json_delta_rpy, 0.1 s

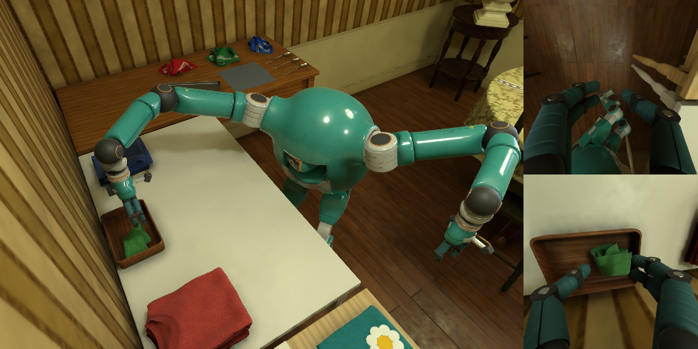R 617 -363 123, 8 15 -99, 49 85 17, 57, tips 0 -38 145, 12 37 146, -12 37 147. L 285 500 102, 0 -1 -100, 85 -52 1, 30, tips 0 24 146, 12 -23 146, -12 -23 147. Base. Camera 1003 306 958, -62 -35 -71, -49 87 -1

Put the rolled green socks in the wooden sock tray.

{"right": {"position": {"x": 2.5, "y": -0.8, "z": -3.3}, "rotation": {"roll": -1.4, "pitch": 0.7, "yaw": 0.2}, "grip": 0.46}}
